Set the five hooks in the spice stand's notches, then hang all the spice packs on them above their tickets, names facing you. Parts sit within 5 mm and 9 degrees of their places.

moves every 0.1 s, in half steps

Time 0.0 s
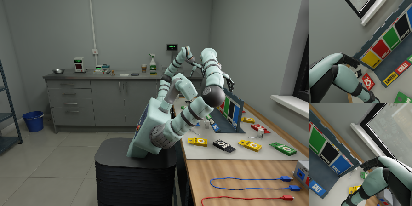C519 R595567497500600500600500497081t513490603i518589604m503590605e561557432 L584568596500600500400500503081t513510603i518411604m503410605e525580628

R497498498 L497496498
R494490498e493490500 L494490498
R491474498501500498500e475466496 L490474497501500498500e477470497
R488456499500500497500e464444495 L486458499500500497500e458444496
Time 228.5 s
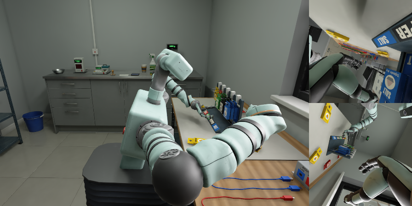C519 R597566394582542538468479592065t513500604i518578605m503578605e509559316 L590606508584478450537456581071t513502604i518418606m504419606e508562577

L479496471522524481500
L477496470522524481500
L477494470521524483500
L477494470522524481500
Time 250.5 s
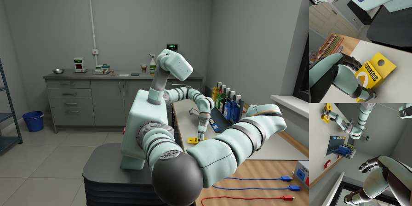C519 R597566394582542538468479592065t513500604i518578605m503578605e509559316 L563631466500600500526500597055t513497605i518430606m504428605e559589559

L497488500t500493500i500502500m500502500
L498476503499500502500t500488500i499505500m500504500
L500464510499496504500t500487500i499507500m500504499
L504456518500494510500t500488499i499509499m500506499
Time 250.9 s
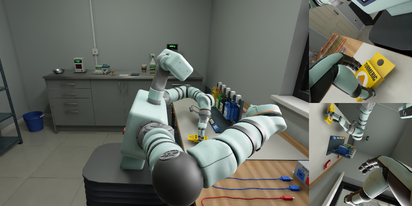C519 R597566394582542538468479592065t513500604i518578605m503578605e509559316 L563625467498600500524501597051t513493605i517430606m503429605e558587560

L510454530499488517500i500509499
L514458544497484523500
L515464549495480526500t501488499
L517466551494478528500
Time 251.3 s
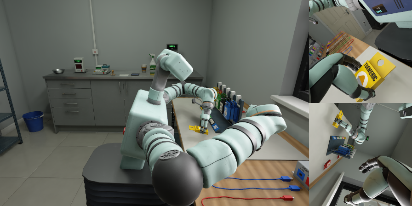C519 R597566394582542539468479592065t513500604i518578605m503578605e509559316 L566617476481598495511507599051t513494604i518431605m503430605e551582566

L515470549493478530500
L515472547491478528500
L513474545488476526500
L512474544486474525500
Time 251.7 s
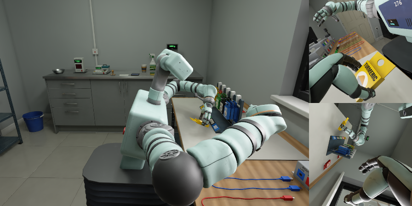C519 R597566394582542539468479592065t513500604i518578605m503578605e509559316 L569611486463591482491516598051t513494604i518431605m503430605e540579572

L512476544485474523500
L510476543484474521500
L510476543483474519500
L510476543483474519500
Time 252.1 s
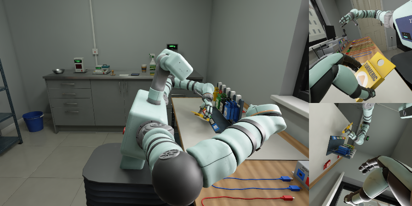C519 R597566394582542539468479592065t513500604i518578605m503578605e509559316 L571605495455581462468525591051t513494604i518431605m503430605e529574576

L508476542481472518500
L508478542482472517500
L508482542482472517500
L508486542482472517500
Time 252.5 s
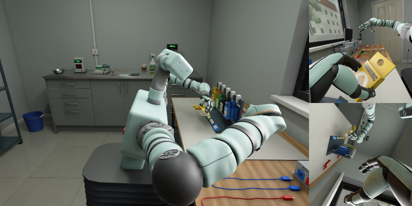C519 R597566394582542538468479592065t513500604i518578605m503578605e509559316 L574601503455568442446531578051t513494604i518431605m503430605e519564577

L507492543483470515500
L507496543483470515500
L507498543483470515500
L507498543485470513500
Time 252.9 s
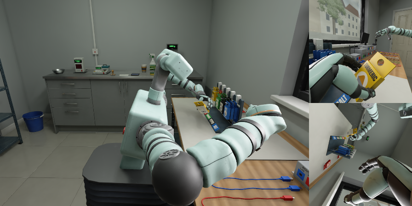C519 R597566394582542538468479592065t513500604i518578605m503578605e509559316 L576600511463556426428533561051t513494604i518431605m503430605e512555574

L507500543485468513500
L506500542486468512500
L506500542487468510500e481488495
L506500542487466510500
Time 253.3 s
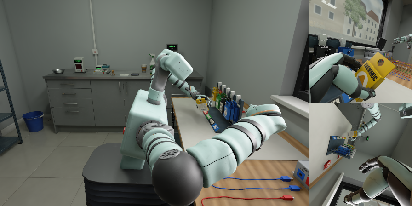C519 R597566394582542538468479592065t513500604i518578605m503578605e509559316 L578600521478545413413531538051t513494604i518431605m503430605e508550572

L506500542486466509500
L506500542487466507500
L506500542486466505500
L506500542486466505500
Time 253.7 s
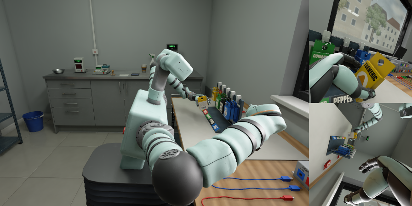C519 R597566394582542538468479592065t513500604i518578605m503578605e509559316 L581601530500534406405529510051t513494604i518431605m503430605e504547570

L504502541488466503500
L505500539488464503500
L505500539486464502500
L507500540487464500500
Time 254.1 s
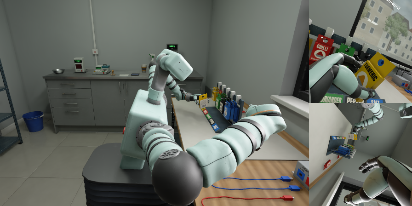C519 R597566394582542538468479592065t513500604i518578605m503578605e509559316 L584601541528523407406526478051t513494604i518431605m503430605e502546569

L507500540488464499500
L506500542488464499500
L506500542488466499500
L507500540488464499500
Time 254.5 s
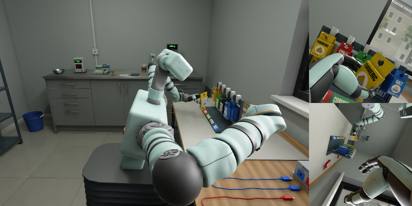C519 R597566394582542538468479592065t513500604i518578605m503578605e509559316 L586602550552515416416523452051t513494604i518431605m503430605e501545569

L508500542490464500500
L507498543490464500500
L507498543490464497500
L509500544490462497500
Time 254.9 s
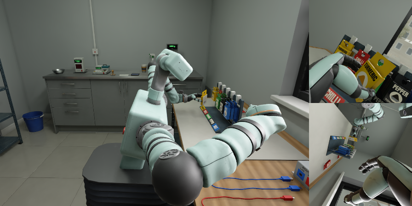C519 R597566394582542538468479592065t513500604i518578605m503578605e509559316 L589602561573509433432519429051t513494604i518431605m503430605e500546569

L510500546491462498500
L510498546491464498500
L510498546491464498500
L511498549488462499500
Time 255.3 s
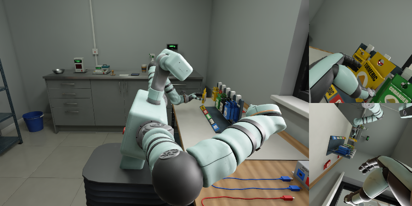C519 R597566394582542538468479592065t513500604i518578605m503578605e509559316 L592602571588504452452515414051t513494604i518431605m503430605e501547570

L512500550488462499500
L514498551490464500500
L514496551490464500500
L515498549488464499500
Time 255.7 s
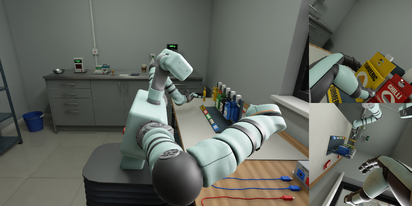C519 R597566394582542538468479592065t513500604i518578605m503578605e509559316 L595603583597501478478507403051t513494604i518431605m503430605e503549572

L520498543490468500500
L524498534492474501500
L521498521494484501500
L517498511497492498500
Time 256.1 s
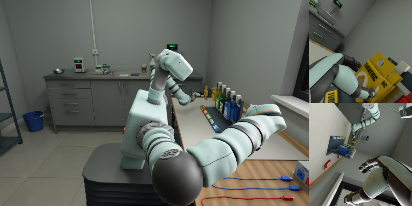C519 R597566394582542538468479592065t513500604i518578605m503578605e509559316 L601603592600501497497500400051t513494604i518431605m503430605e506553574

L509496504498496499500
hold
L498496499
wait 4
L497496498
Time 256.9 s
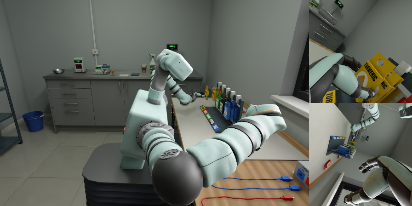C519 R597566394582542538468479592065t513500604i518578605m503578605e509559316 L602603592600501498498500400051t513494604i518431605m503430605e507554574

hold
hold
hold
L502496501
L506496502502500501500
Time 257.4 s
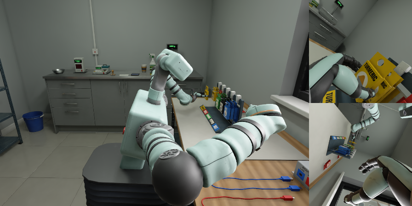C519 R597566394582542538468479592065t513500604i518578605m503578605e509559316 L602603592600501498498500400051t513494604i518431605m503430605e507554574

L512496501502502501500
L517496501
L521498499
L523498500
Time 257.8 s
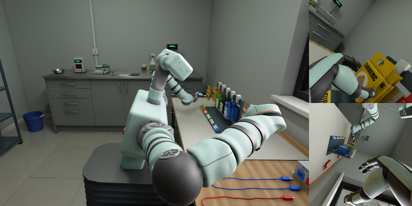C519 R597566394582542538468479592065t513500604i518578605m503578605e509559316 L606603592600501497497500400051t513494604i518431605m503430605e509557575

L521500499
L518502499
L514502498
L508502499t501490500i500506500m500503500
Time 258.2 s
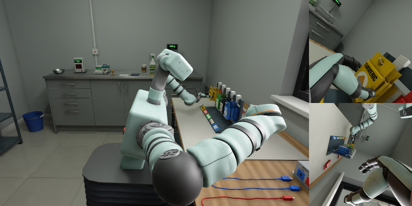C519 R597566394582542538468479592065t513500604i518578605m503578605e509559316 L611604592600501497497501400051t513494604i518431605m503430605e511560576

L503502500t500497500i500502500m500501500
L498502499t500501500i500499500m500499500
Lt500501500i500499500m500499500
Lt500502500i500498500m500498500
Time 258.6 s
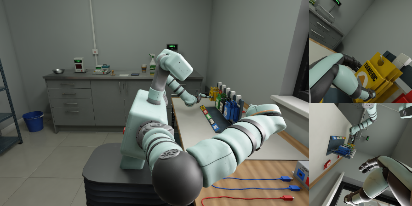C519 R597566394582542538468479592065t513500604i518578605m503578605e509559316 L611605592600501497497501400054t513496604i518430605m503429605e512561576

L498498499t500502500i500498500m500497500
Lt500505500i500493500m500494500
Lm500494500
Lt500502500
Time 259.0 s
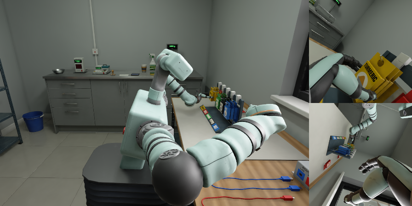C519 R597566394582542538468479592065t513500604i518578605m503578605e509559316 L612606592600501497497501400064t513500604i518423605m503424605e512561576

L496496499
L490496500
L482496501
L469494501
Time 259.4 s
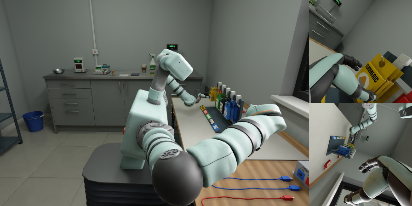C519 R597566394582542538468479592065t513500604i518578605m503578605e509559316 L610606592600501497497500400065t513500604i518422605m503422605e511560576

L456490502
L449484501
L450478499
L460476500e471476488
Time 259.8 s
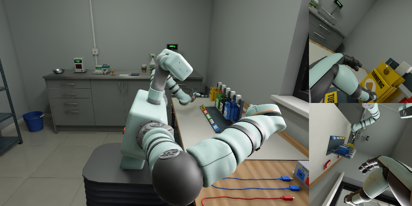C519 R596566394582542538468479592065t513500604i518578605m503578605e509559316 L600603592600501497497500400065t513500604i518422605m503422605e506552573

L474478501
L487486500
hold
hold
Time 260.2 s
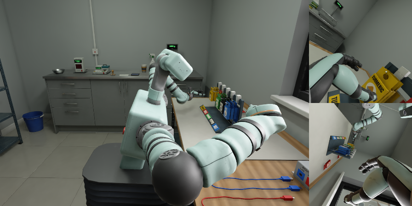C519 R597566394582542538468479592065t513500604i518578605m503578605e509559316 L597600592600501497497500400065t513500604i518422605m503422605e502550572

L497496500
hold
R496490499 L497490500
R496480499e500484500 L497480500e502486501
R494470498e499470502 L496470499e501478506
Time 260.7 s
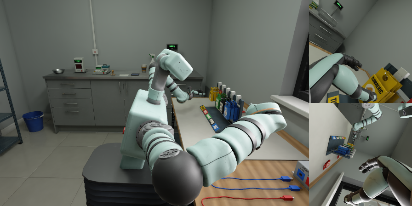C519 R596564394582542538468479592065t513500604i518578605m503578605e509558316 L596599593600501497497500400065t513500604i518422605m503422605e502548571

R493462500e499460502 L494462498e497474510
R494456501501500498500e502458501 L496456499e496470509
R497448500e504458501 L497448500e494466508
R498446499e504458501 L497446500500500500500e491464508
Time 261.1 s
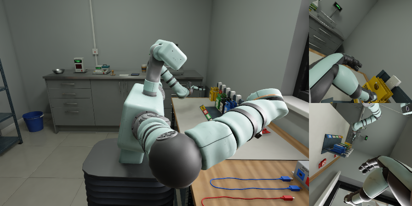C519 R595554394582541539467479592065t513500604i518578605m503578605e508549317 L596589593600501497497501400065t513500604i518422605m503422605e500541573

R498450499e503458502 L498450499e493468510
R497456500e502460501 L498456499e494472511
R498456499e502460501 L498454499e494470508
R498458499e502460501 L498458499e496472509
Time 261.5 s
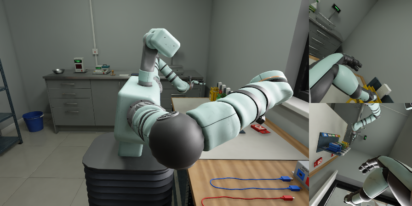C519 R595544394582541539468478592065t513500604i518578605m503578605e508539317 L596579593600501497497501400065t513500604i518422605m503422605e498533575

R498456499e502460501 L498456499e494472508
R498456499e503462502 L497456500e494472508
R498458499e502462501 L497456500e495470506
R498456499e503462502 L498456499e495470506
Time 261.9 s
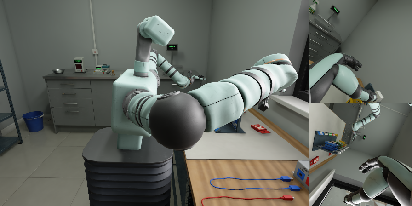C519 R596536394582541539467478592065t513500604i518578605m503578605e508531317 L596571593600501497497501400065t513500604i518422605m503422605e496526576

R498458499e502462501 L498456499e495472506
R497458500e502462501 L498458499e496472505
R498460499e502464501 L498460499e496472505
R498460499e503464502 L498460499e496472505
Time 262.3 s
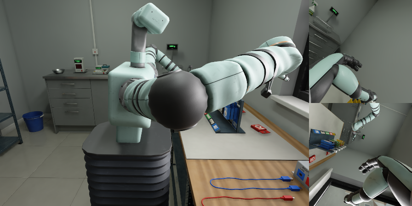C519 R596526394582541539468478592065t513500604i518578605m503578605e508522318 L596561593600501497497501400065t513500604i518422605m503422605e495519577

R498458499e503464502 L498456499e496470505
R498458499e503462502 L497458500e498468503
R498460499e503462502 L498460499e499470504
R498458499e503462502 L498456499e498468503
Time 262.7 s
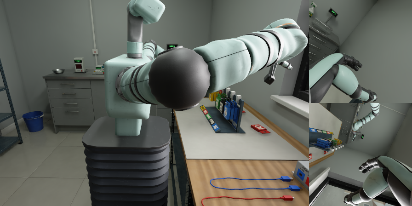C519 R596517394582541539468478592065t513500604i518578605m503578605e508514318 L596552593600501497497500400065t513500604i518422605m503422605e494512578

R498458499e503462502 L498454499e498466503
R498456499499500502500e503462502 L498458499e498466503
R498456499e503462502 L498456499e498466503
R498462499e502464501 L498460499e498468503
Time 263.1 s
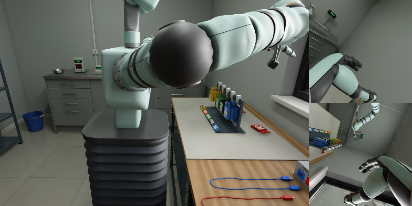C519 R596509394582542539468479592065t513500604i518578605m503578605e509506318 L596544593600501497497501400065t513500604i518422605m503422605e493504579

R498470499e500468500 L498468499e502474504
R498478499e501476498 L498476499e502480504
R498486499
hold
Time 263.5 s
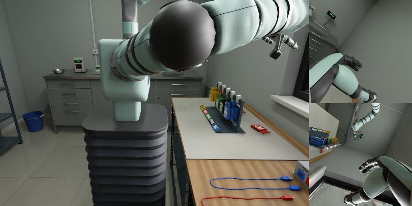C519 R596504394582542539468479592065t513500604i518578605m503578605e509500318 L596538593600501497497501400065t513500604i518422605m503422605e493500579

R498498499
hold
hold
hold
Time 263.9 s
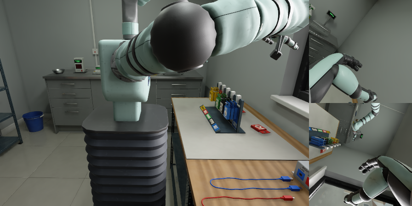C519 R597504394582542538468479592065t513500604i518578605m503578605e509501318 L597539593600501497497501400065t513500604i518422605m503422605e493500579

B499500503
B496502514
B492504530
L493494502500500500500 B487505545
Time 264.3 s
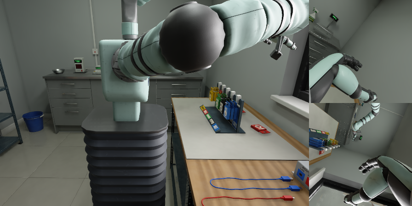C519 R598504398581542541465478591065t513500604i518578605m503578605e513501321 L592538596600501500500501400065t513500604i518422605m503422605e485500581

R491492506 B484506557
L492496504500500500500 B482507565
B481507568
L498496499 B481507566
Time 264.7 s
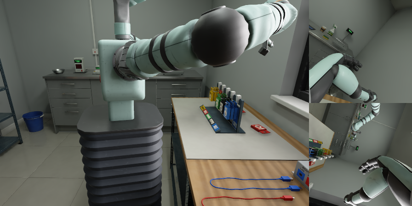C519 R596503427571542556447479582065t513500604i518578605m503578605e528501332 L549538620598501521520501402065t513500604i518422605m503422605e452500583

B483506560
B486505550
B490504536
B495502520
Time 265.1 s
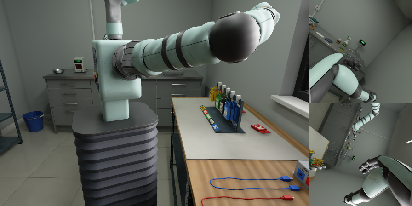C519 R591503448561542567435479573065t513500604i518578605m503578605e539501344 L516538631594501535535501406065t513500604i518422605m503422605e426500580

B498501510
B500502515
B499503530
B498505546
